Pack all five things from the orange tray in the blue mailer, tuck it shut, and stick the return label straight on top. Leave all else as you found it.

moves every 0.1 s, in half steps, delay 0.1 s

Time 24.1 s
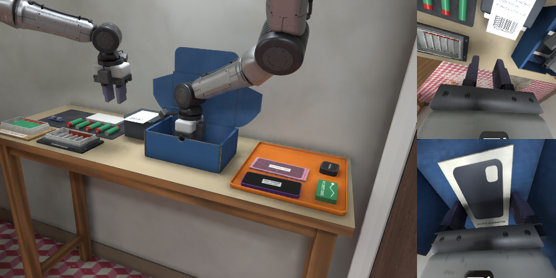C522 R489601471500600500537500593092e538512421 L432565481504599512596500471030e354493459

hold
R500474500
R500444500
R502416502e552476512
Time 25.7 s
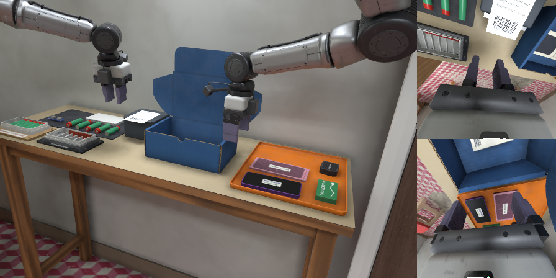C522 R527577449500600500540500592092e584499399 L432565481504599512596500471030e354493459

R602528490e541470470
R602532496
R598530500
R582524501500502500500
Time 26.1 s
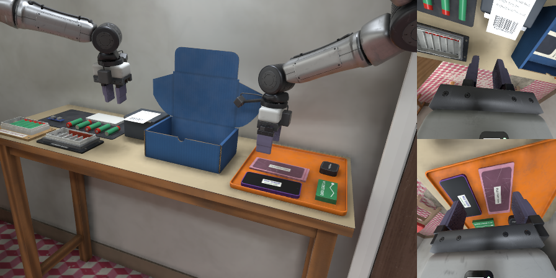C522 R547582448500600500540500591092e590494394 L432565481504599512596500471030e354493459

R560516504
R534508505500502498500
hold
hold
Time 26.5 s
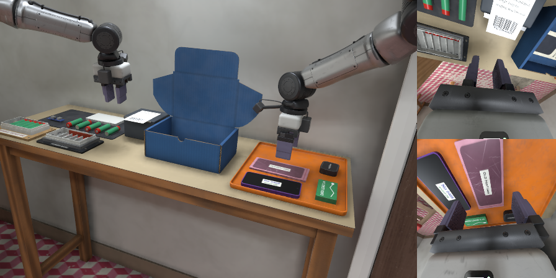C522 R558585448500600500542500591092e593492392 L432565481504599512596500471030e354493459

hold
hold
R492522504
R486546507
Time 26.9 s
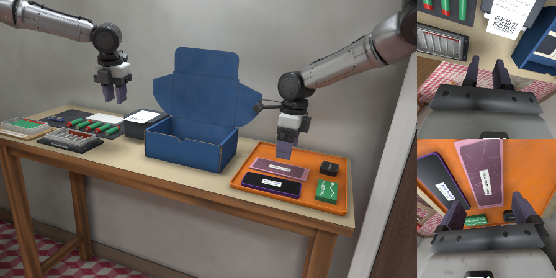C522 R557586448500600500542500591092e593492392 L432565481504599512596500471030e354493459

R484558507
R488556504
R494546502
R498534502
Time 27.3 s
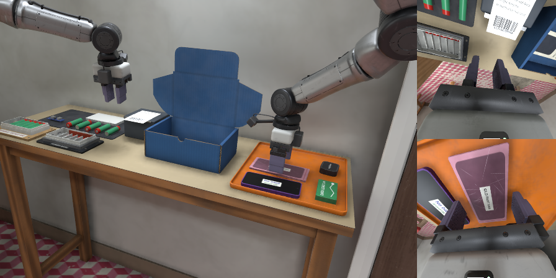C522 R554598450500600500542500591092e587498395 L432565481504599512596500471030e354494459

R500518500
hold
hold
R500502500500500500482
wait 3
